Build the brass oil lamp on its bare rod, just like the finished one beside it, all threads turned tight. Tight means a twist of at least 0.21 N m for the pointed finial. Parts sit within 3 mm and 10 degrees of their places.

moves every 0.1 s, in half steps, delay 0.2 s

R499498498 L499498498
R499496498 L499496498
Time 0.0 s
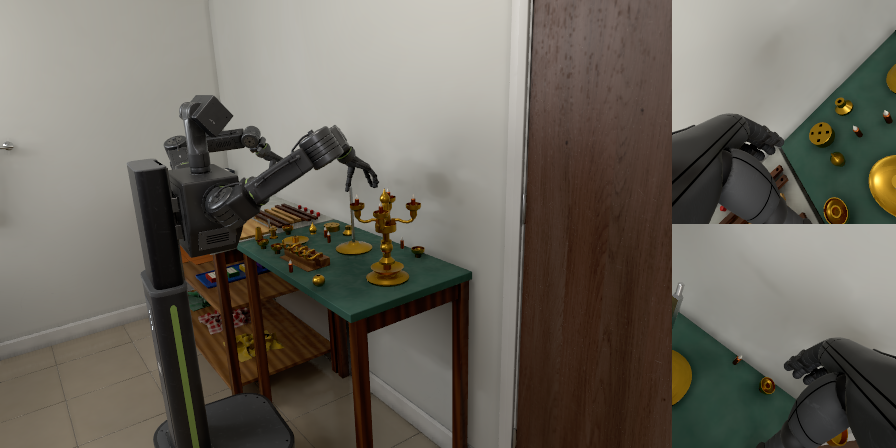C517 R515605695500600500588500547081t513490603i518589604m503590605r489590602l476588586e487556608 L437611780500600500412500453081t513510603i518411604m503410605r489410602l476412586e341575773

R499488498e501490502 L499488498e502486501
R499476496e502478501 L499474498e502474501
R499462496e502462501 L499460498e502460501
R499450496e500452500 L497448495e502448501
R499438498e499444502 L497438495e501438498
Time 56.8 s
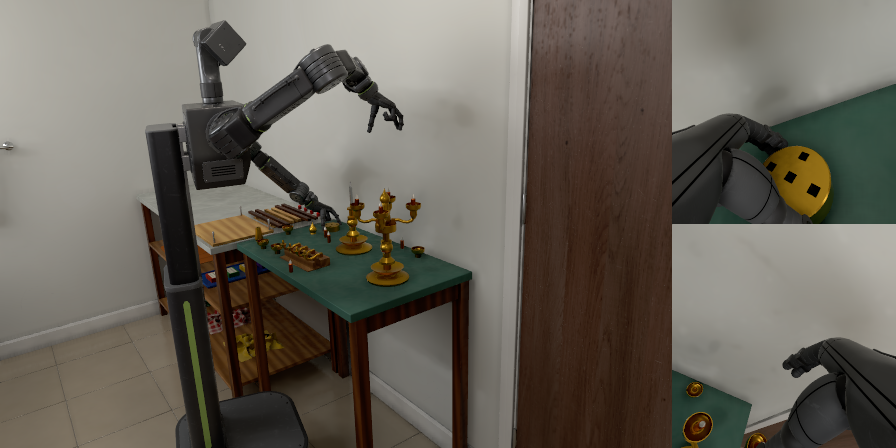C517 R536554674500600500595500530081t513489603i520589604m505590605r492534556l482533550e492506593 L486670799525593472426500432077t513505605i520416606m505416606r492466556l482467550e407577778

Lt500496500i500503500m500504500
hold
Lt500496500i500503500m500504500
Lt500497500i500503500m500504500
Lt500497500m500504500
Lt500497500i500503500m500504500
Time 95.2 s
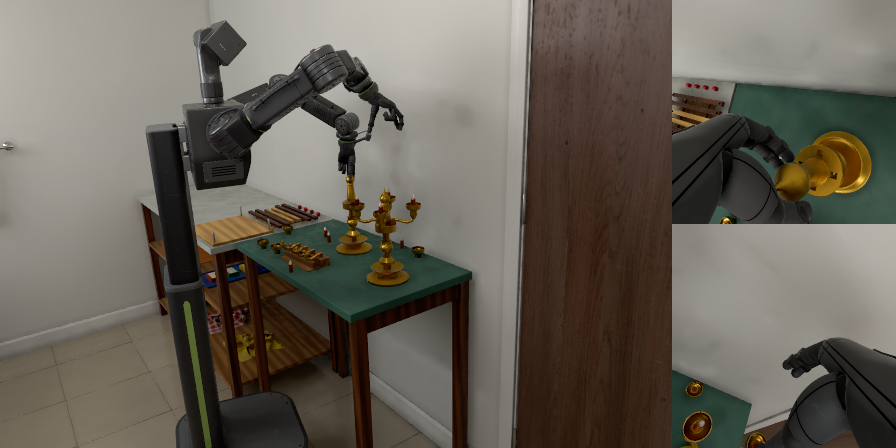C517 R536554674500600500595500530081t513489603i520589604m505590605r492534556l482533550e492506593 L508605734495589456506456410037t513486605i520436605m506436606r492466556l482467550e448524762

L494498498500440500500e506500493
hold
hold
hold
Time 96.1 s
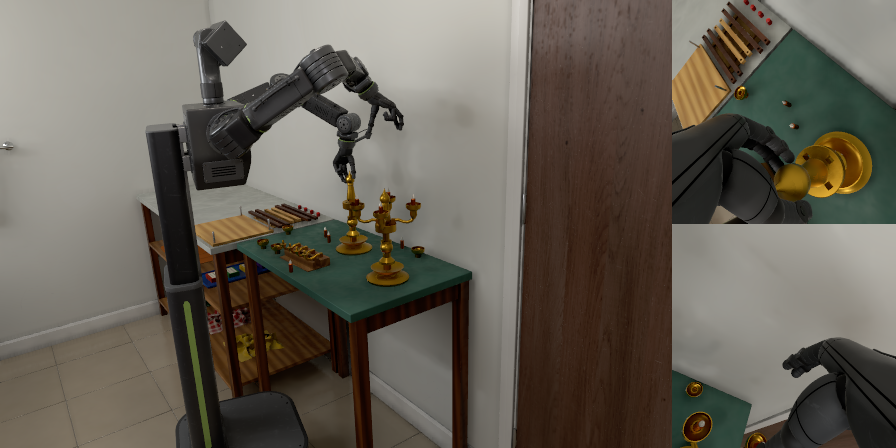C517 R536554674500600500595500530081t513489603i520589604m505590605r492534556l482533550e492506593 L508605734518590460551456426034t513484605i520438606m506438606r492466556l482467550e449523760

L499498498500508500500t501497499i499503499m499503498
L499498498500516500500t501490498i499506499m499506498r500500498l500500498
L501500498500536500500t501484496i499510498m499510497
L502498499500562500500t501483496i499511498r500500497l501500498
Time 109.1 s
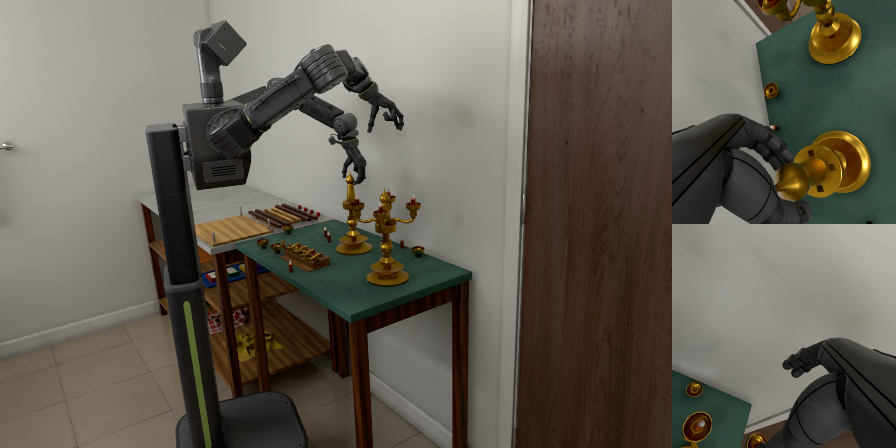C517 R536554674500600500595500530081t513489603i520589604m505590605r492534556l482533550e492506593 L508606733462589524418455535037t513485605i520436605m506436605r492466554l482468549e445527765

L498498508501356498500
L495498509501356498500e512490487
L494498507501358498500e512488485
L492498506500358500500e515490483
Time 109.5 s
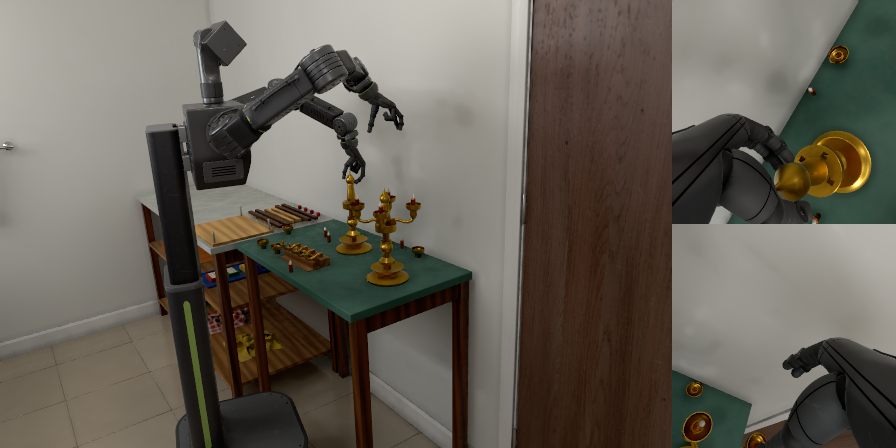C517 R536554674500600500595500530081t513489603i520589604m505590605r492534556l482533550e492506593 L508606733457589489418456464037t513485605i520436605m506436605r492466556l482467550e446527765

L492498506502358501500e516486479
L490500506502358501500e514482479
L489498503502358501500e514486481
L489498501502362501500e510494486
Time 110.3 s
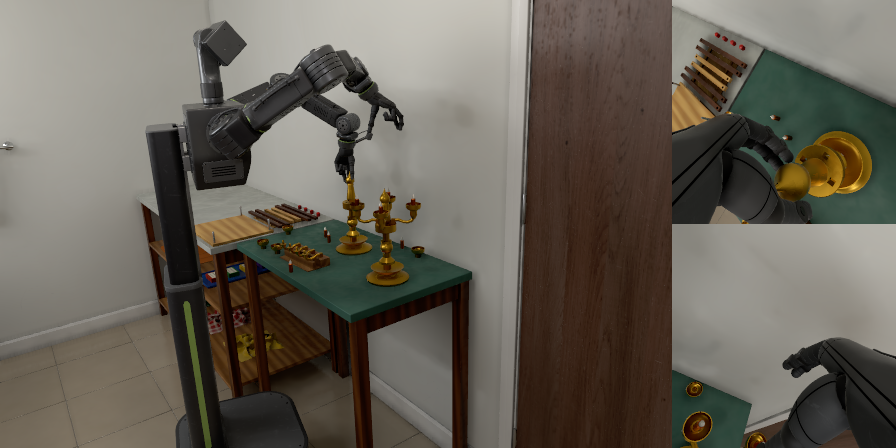C517 R536554674500600500595500530081t513489603i520589604m505590605r492534556l482533550e492506593 L508605734510590457536456418037t513485605i520436605m506436605r492466556l482467550e449523760

L498498499
hold
hold
hold
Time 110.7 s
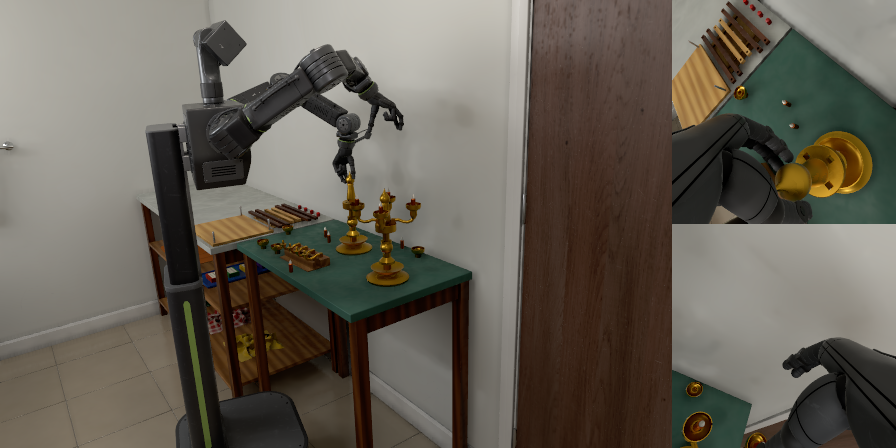C517 R536554674500600500595500530081t513489603i520589604m505590605r492534556l482533550e492506593 L507605734518590459551456426037t513485605i520436605m506436605r492466556l482467550e449523760

Lt500494500i500504500m500505500
hold
L498500499500504500500i500504500m500505500
L498498499500506500500i500499500m500499500
L499498498500510500500t500493499i500502500m500503499r500500499
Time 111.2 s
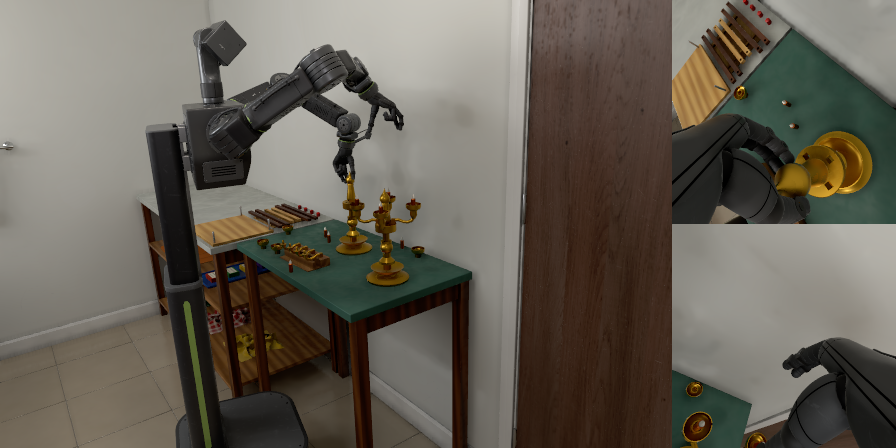C517 R536554674500600500595500530081t513489603i520589604m505590605r492534556l482533550e492506593 L507605734518590459551456426030t513481605i520438605m506438606r492466556l482467550e449523760

L499498498500516500500t501486497i500506499m499507498r500500497l500500498
L500500500500536500500t501484496i499508499m499509498l501500498
L502500501500560500500t500489497i499506499m500507498
L504500501501592498500t500488497i499507499m500507498r500500498l501499498e499504502
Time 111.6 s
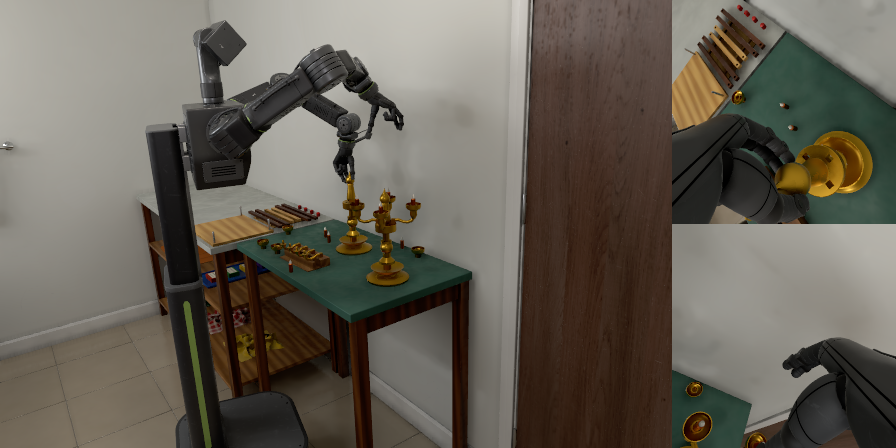C517 R536554674500600500595500530081t513489603i520589604m505590605r492534556l482533550e492506593 L508605733515590458546456422028t513479605i520439605m505439605r492466554l482467549e449523760

L506500500501618498500r500500498
L507500498501634498500t500487497r500500498l500500498
L508500494500640500500r500500498l500500498e496508507
L506500493500642500500e495510509
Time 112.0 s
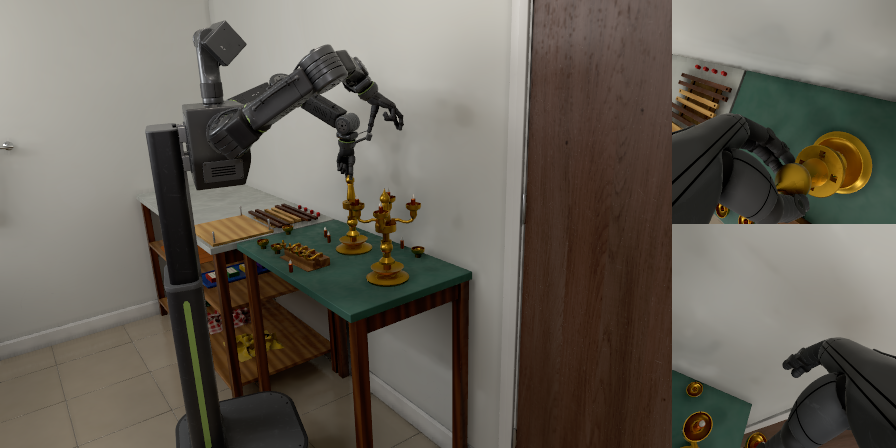C517 R536554674500600500595500530081t513489603i520589604m505590605r492534556l482533550e492506593 L508605734492590456500456410027t513480605i520439605m505440605r492466552l483466547e448524761

L505500491500642500500t500485496i500507499m500507498r500500498l500500498e495510509
L503500490500642500500t500484496r500499498e492514512
L501500490500642500500t501482495i499509498m500508497l500499498e492516512
L499500489500642500500m500509497e492520514
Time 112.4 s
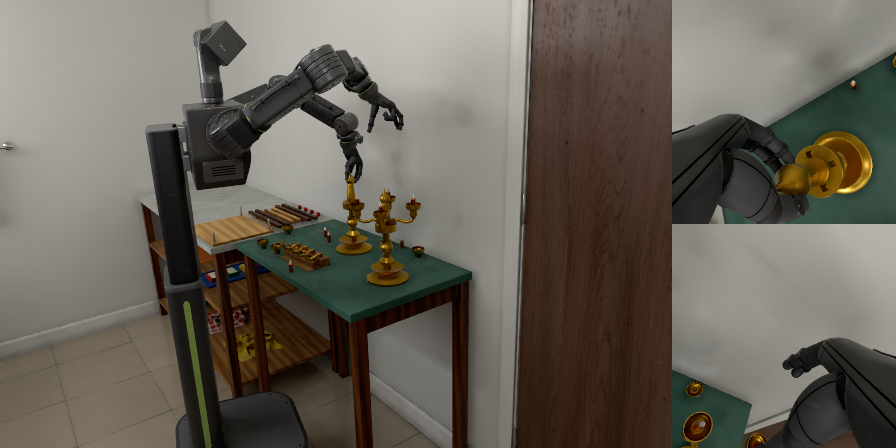C517 R536554674500600500595500530081t513489603i520589604m505590605r492534556l482533550e492506593 L508606733463590475435456438027t513480605i520439605m505440605r492466549l482466544e447525763

L497500489500642500500t501484496i499508498m501508498r499499499e492522514
L495500488500642500500t501486496i499506498m501506498e494526513
L492500490500642500500t501484496i499507499m500507498l500499500e495526511
L492500492498642499500t501486496i499506499m500506498r500499499e495528511
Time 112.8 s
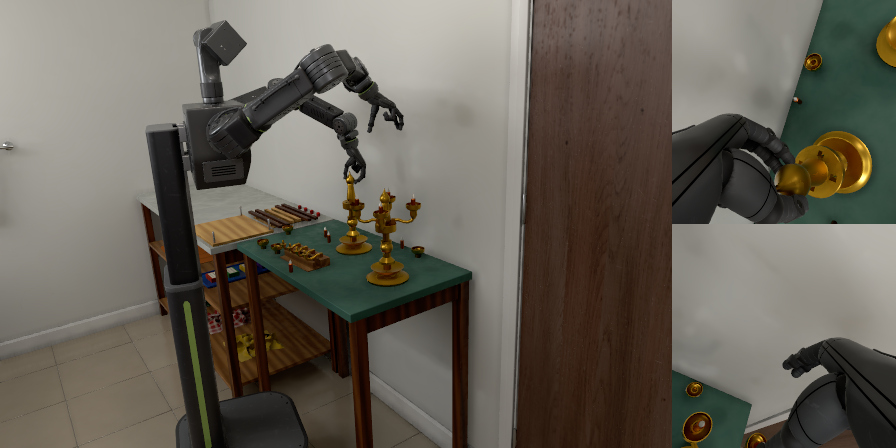C517 R536554674500600500595500530081t513489603i520589604m505590605r492534556l482533550e492505593 L508606733457589510410456505027t512480605i520440605m505440605r492465548l482465543e446527765

L489498493500642500500t501484496i499507499m500507498e497530510
L489500495500642500500t501483495m500508498e500528506
L489500495500642500500t502481494i499509498e503526503
L488500497499644502500
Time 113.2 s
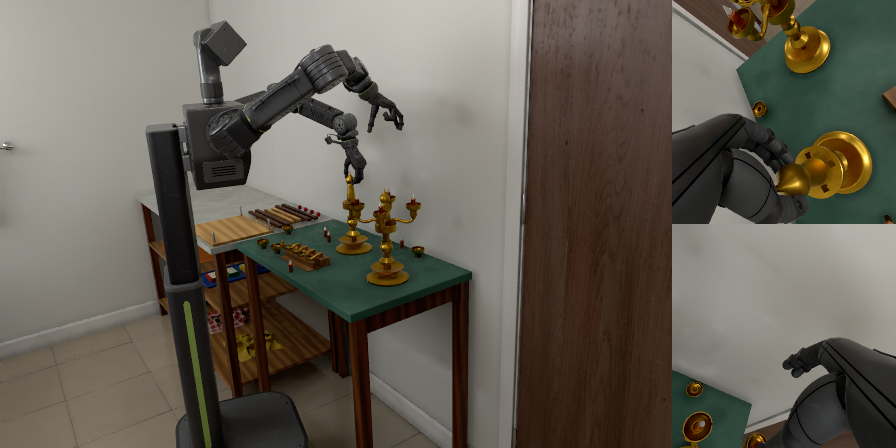C517 R536554674500600500595500530081t513489603i520589604m505590605r492534556l482533550e492506593 L508606733478590539441456568027t512480605i519440605m505440605r492464547l482465543e444531767

L488500499499644502500
L489500501500644500500e507522498
L489500503500642500500e511500491
L491500504500642500500e515478483
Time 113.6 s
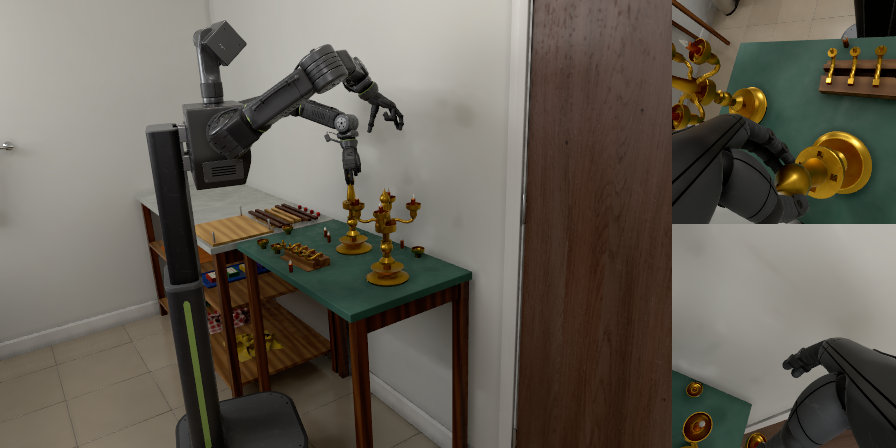C517 R536554674500600500595500530081t513489603i520589604m505590605r492534556l482533550e492506593 L508606733512590543510456589027t513480604i519440605m505441605r492464547l482465543e444535768

L492500506502642501500e518468478
L494500507502642501500e519466476
L496498507502640501500e519470476
L498498508500620500500t500481495e513478483
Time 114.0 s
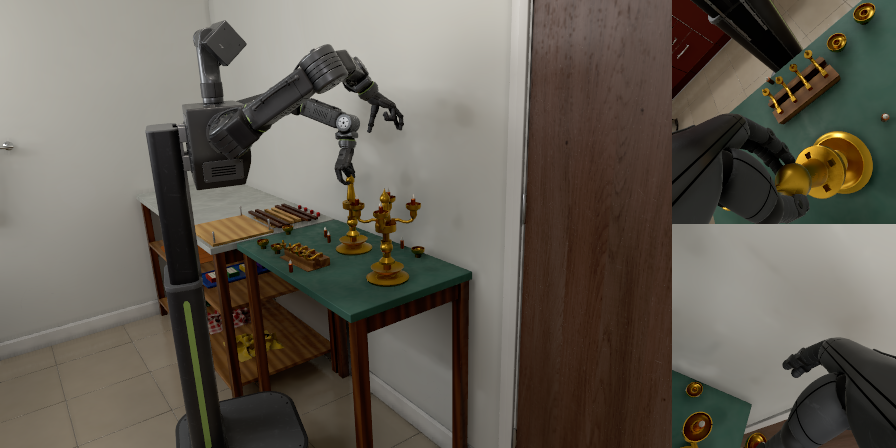C517 R536554674500600500595500530081t513489603i520589604m505590605r492534556l482533550e492506593 L507606733540590520572456554027t513480604i519440605m505441605r492464547l482465543e446534766

L498500506500596500500e509490488
L499500504500560500500
Lt499484496i500507499m501507498
Lt500482495i500508498
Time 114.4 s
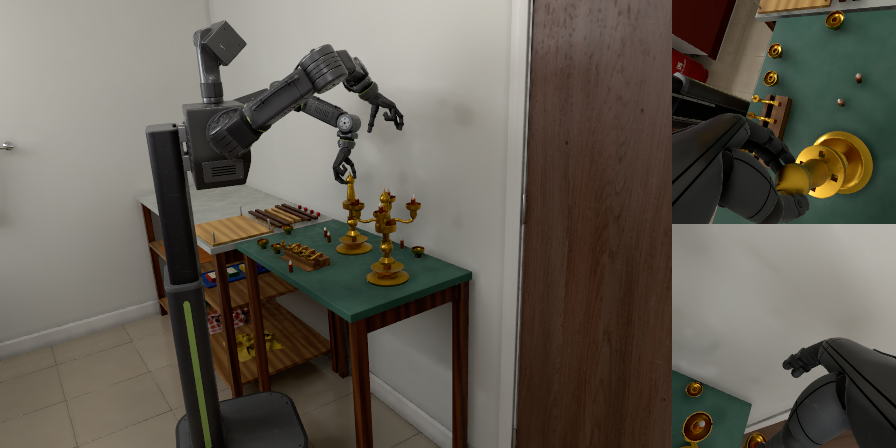C517 R536554674500600500595500530081t513489603i520589604m505590605r492534556l482533550e492506593 L507606733544590491590456499027t513480604i519440605m505441605r492464547l482465543e447529764

Lm500508497
hold
hold
L499498498500494500500t500490498i499504499m500504499
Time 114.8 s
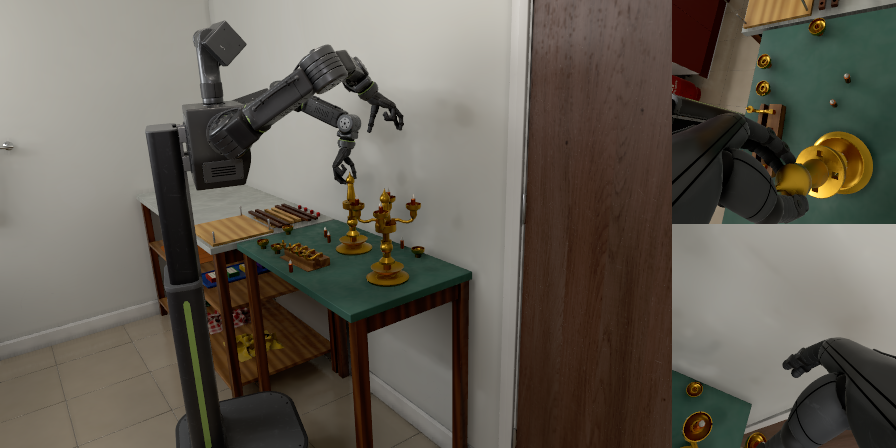C517 R536554674500600500595500530081t513489603i520589604m505590605r492534556l482533550e492506593 L507606733542590488590456492027t512480604i520440605m505441605r492464547l482465543e448529764

L497498497500486500500t501500500i500500501m501500500
L497500495500462500500t500501500i500499500m500499500
L498500493501434498500t500502500i500499500m500499500
L498500491501404498500t500502500i500498500m500498500e502498499
L500498492500380500500t501502500i500497500m500497500e501488496
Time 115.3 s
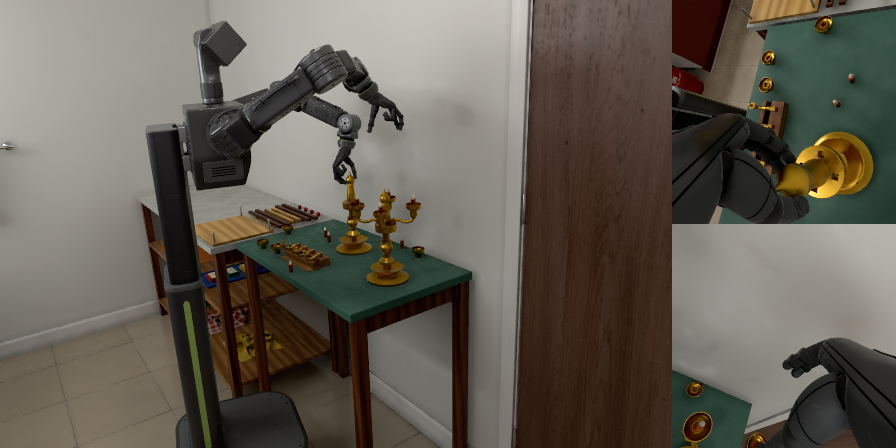C517 R536554674500600500595500530081t513489603i520589604m505590605r492534556l482533550e492506593 L507606733543590492590457499030t512482605i521439606m506440605r492464547l482465543e448529764

L500498492500368500500t501503500i500496500m500496500e499486498
L502498492500362500500m500498500
L503498490500360500500t500502500i500499500r500501502l500501501
L504498493500358500500i500501500r500502505l500502504e495502505
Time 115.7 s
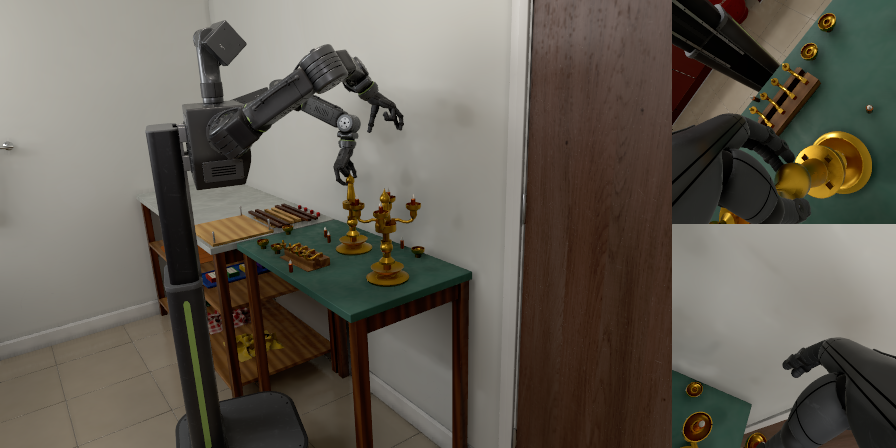C517 R536554674500600500595500530081t513489603i520589604m505590605r492534556l482533550e492506593 L507606733540590519574456551035t513484605i521436605m506437605r492464547l482465543e447528764

L506498493498358499500r500500504l500501503e494506507
L507498496499360498500i499501500r500500502l501501504e494504507
L507498498499360498500r500500502l501501503e496504505
L506498500500360500500l500501503e497502503
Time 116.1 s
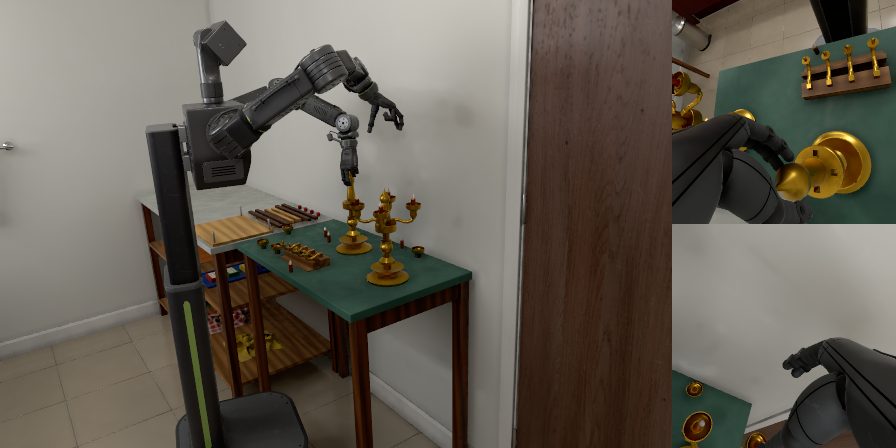C517 R536554674500600500595500530081t513489603i520589604m505590605r492534556l482533550e492506593 L508606733514589542515456588037t513485605i521435605m506436605r492466551l482466546e446527764

L506498502500358500500l500501502
L505498504500358500500r500500502e499506502
L505498504501358498500
L505498505501360498500r500500502
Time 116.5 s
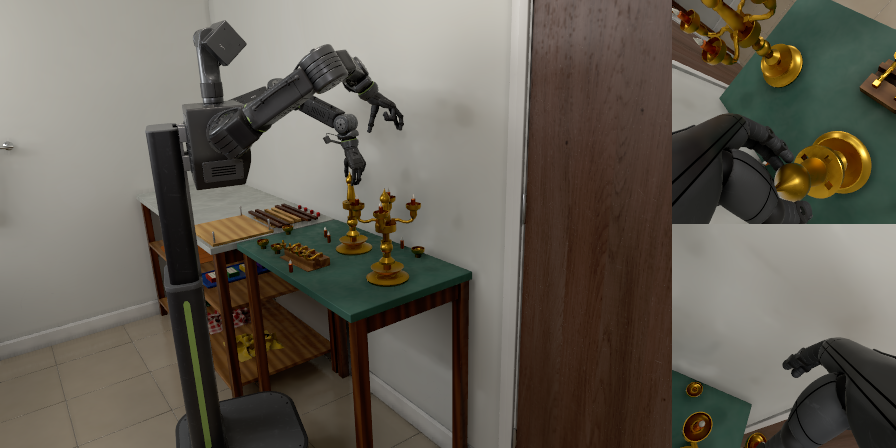C517 R536554674500600500595500530081t513489603i520589604m505590605r492534556l482533550e492506593 L508606733480589540447456572037t513486605i520436605m506436605r492466553l482467549e445527765

L502500507501360498500e505504497
L500498508501362498500
L498498506501380498500
L498500506501404498500
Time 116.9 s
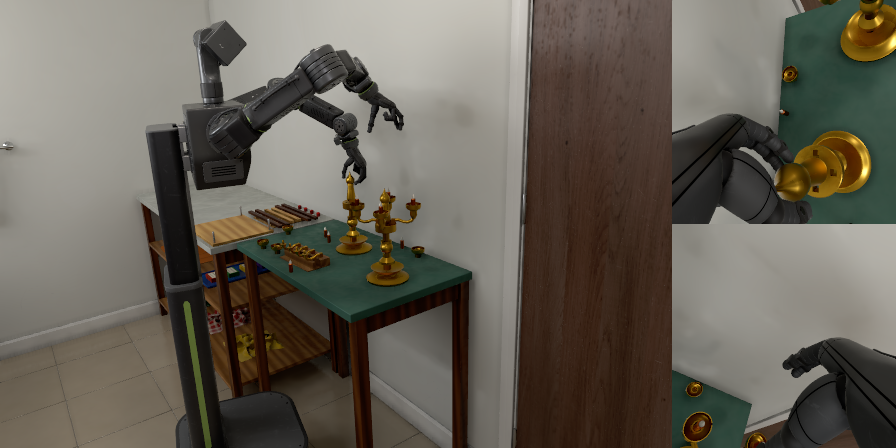C517 R536554674500600500595500530081t513489603i520589604m505590605r492534556l482533550e492506593 L508606733457589513411456511037t513486605i520436605m506436605r492466555l482468550e446527765

L497500503501440498500
hold
hold
hold
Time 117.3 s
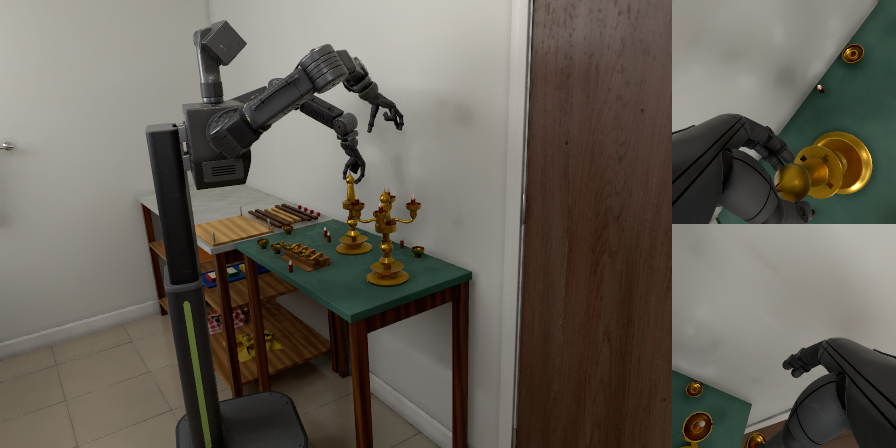C517 R536554674500600500595500530081t513489603i520589604m505590605r492534556l482533550e492505593 L508606733458590487420456459037t513486605i520436605m506436605r492466555l482468550e446527764

hold
L499498498
Lt500495500i500505500m500505500
hold
L498498499500502500500t500495500i500505500m500505500
L496498499500504500500t500495500i500499500m499500500
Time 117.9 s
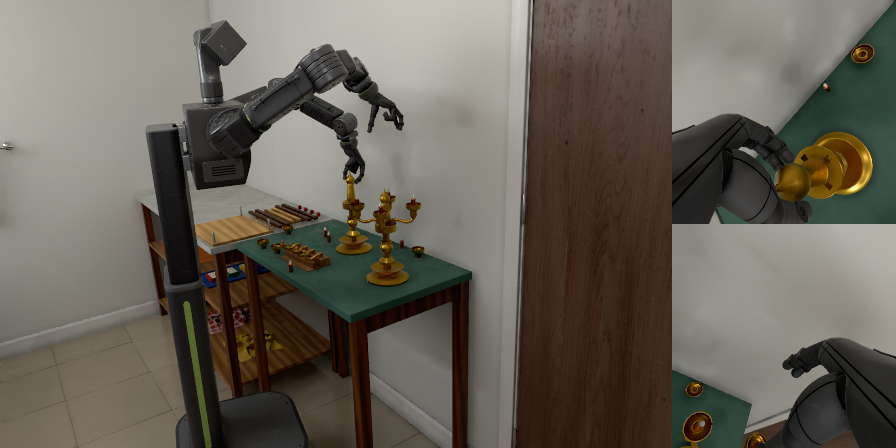C517 R536554674500600500595500530081t513489603i520589604m505590605r492534556l482533550e492505593 L508606733459590485421457456035t513485605i520437605m506437605r492466555l482468550e446527764

L496498499500508500500t500494499i500503499m500503499
L497498497500510500500t501487497i499507499m500506498r500500498l501499498
L499500498500526500500t501482495i499511498m500510497
L499500496500548500500r500500498e502504499
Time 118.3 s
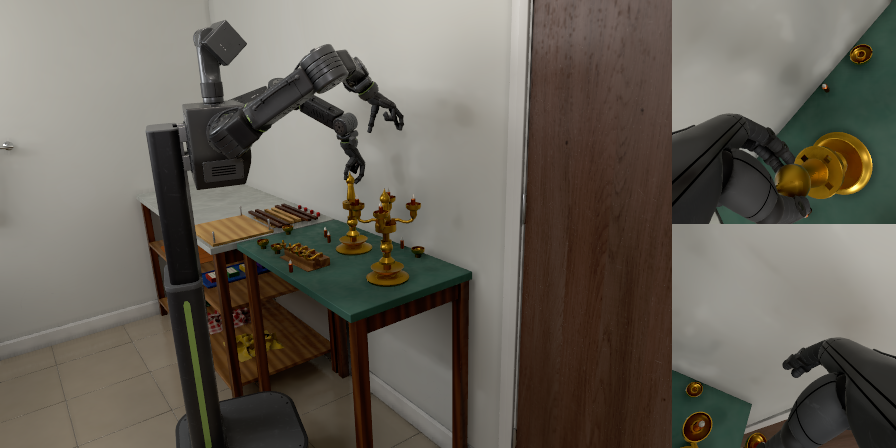C517 R536554674500600500595500530081t513489603i520589604m505590605r492534556l482533550e492505593 L508606733458590486421457457030t513481605i520438605m505439606r492466555l482468550e446527764

L498500493500578500500t501482495i499511498m499511497r500500498l500500498
L496500491500608500500t500482495i499510498m500510497r500500498
L494500490500630500500t499485496i499508498m500508498r500500498l500500498e495518509
L492500490500642500500t499487496i499507498m500507498r500500498l500500498
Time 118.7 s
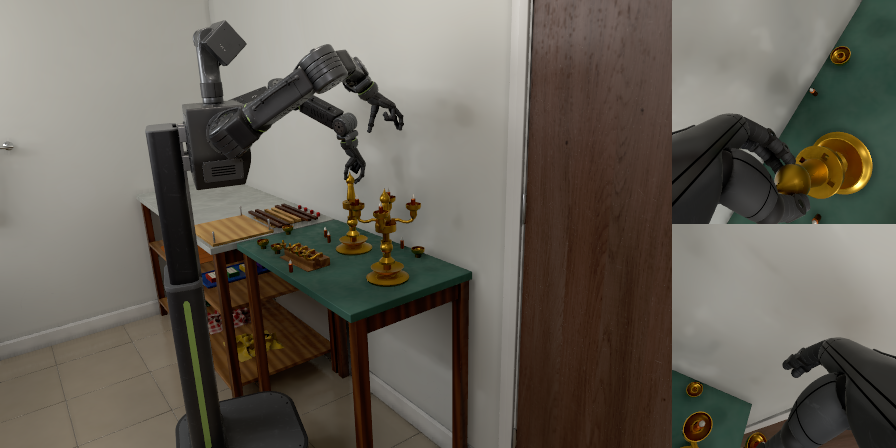C517 R536554674500600500595500530081t513489603i520589604m505590605r492534556l482533550e492506593 L508606733456590497413457477026t514480605i520441605m505441605r492466553l483467547e446527765

L492500492500646500500t500484495i499507498m500508497r500500498
L489500493500648500500t500482495i499508498m500509497r500500498l500499498
L489498495500648500500t499484496i499507499m500508498r500500498e500528506
L488498497500648500500t499486497i500506499m500507498r500499498e503526503
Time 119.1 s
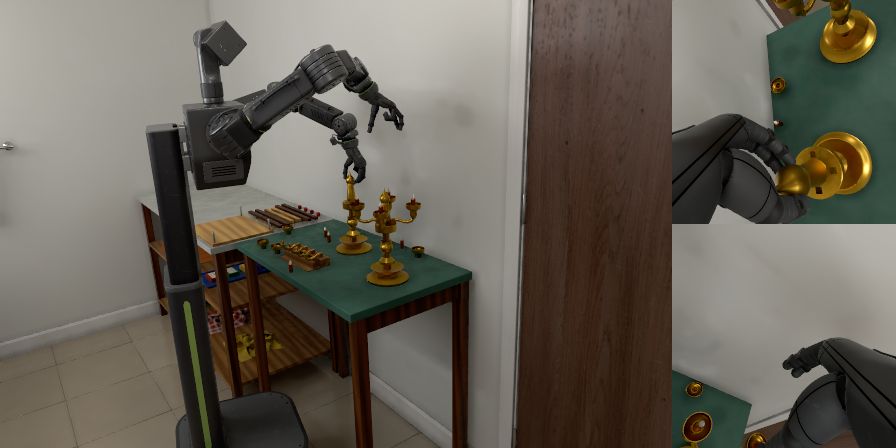C517 R536554674500600500595500530081t513489603i520589604m505590605r492534556l482533550e492506593 L508606733466590528422456544027t513480604i520441605m505441605r492466550l482467545e444531767

L488498499500648500500t499484496i499508498l500499499e506524500
L489500501500648500500t499483495i499509498m500509497e507522498
L489500501500648500500t499485496i499508498m500508497r499499499e510518494
L491500504500648500500t499483495m500509497e513500489
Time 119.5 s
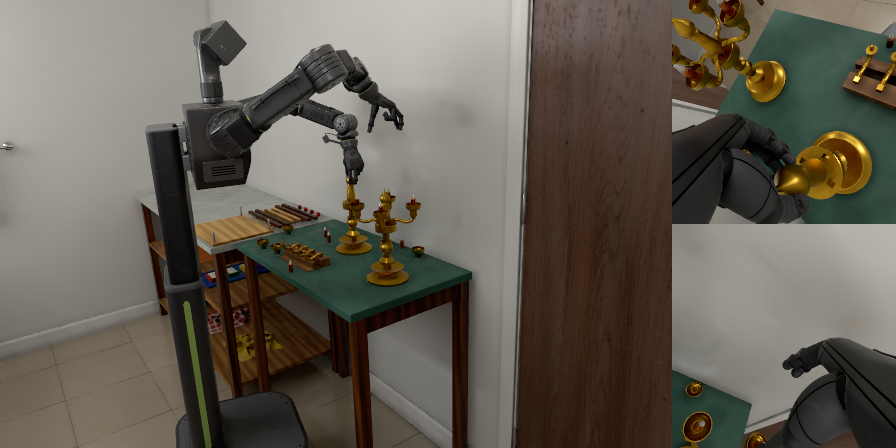C517 R536554674500600500595500530081t513489603i520589604m505590605r492534556l482533550e492505593 L508606732498590544481456588026t514480605i520441605m505441605r492465548l482466543e444535768

L491500504500642500500t498482495i499509498e517478482
L493498504502630501500e518472480
L495498505502616501500e515474481
L496498505502602501500e516472479
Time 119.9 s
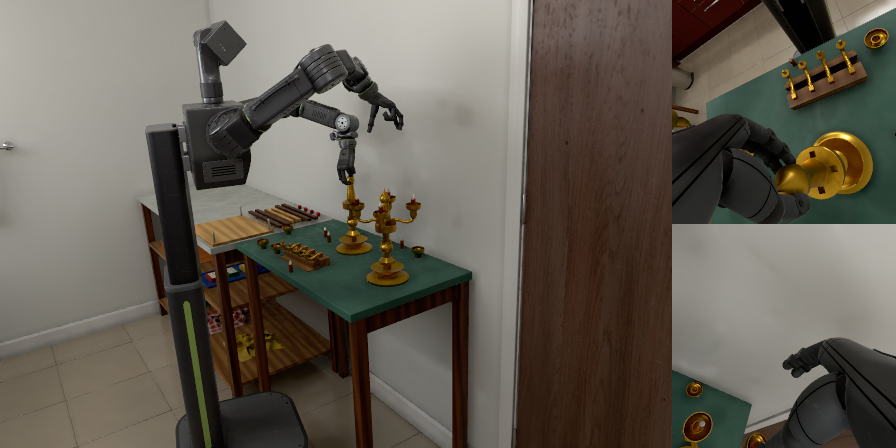C517 R536554674500600500595500530081t513489603i520589604m505590605r492534556l482533550e492505593 L507606733532590531552456573026t514480605i520442605m505442605r491464547l482465543e445536767

L497500503502588501500e516474479
L499498504502576501500
L499498502502558501500t496482494m501508497
hold
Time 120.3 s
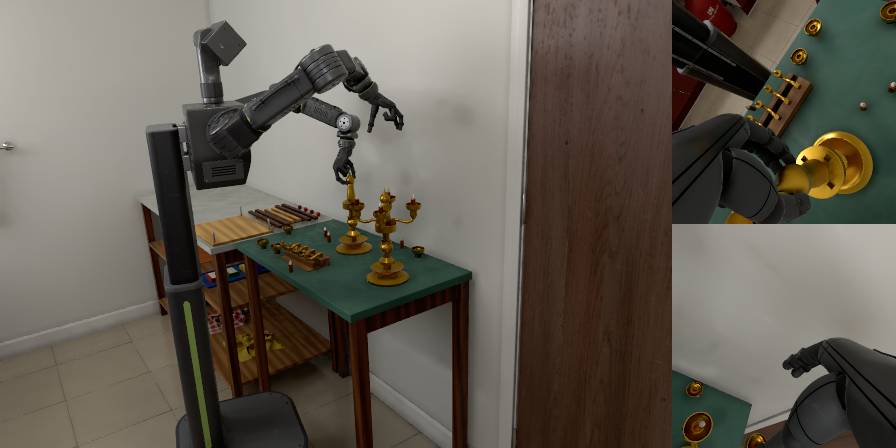C517 R536554674500600500595500530081t513489603i520589604m505590605r492534556l482533550e492506593 L507606733544590507585456530026t515480605i520441605m505442605r491464547l482465543e447531765

L498500499
Lt494482495
hold
hold
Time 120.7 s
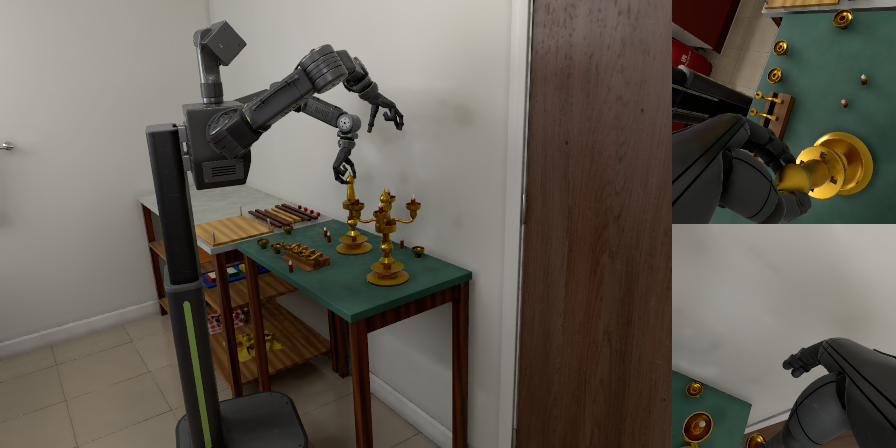C517 R536554674500600500595500530081t513489603i520589604m505590605r492534556l482533550e492506593 L507606733544590496590457508025t516480604i520441605m505442605r491464547l482465543e447530764

L499500498500496500500t496491498i500504499m500504499
L499500498500486500500t500500499i500499500m500500501
L499500496500462500500t500501500m500499500e503498497
L500500494501438498500t500501500i500498500m500498500
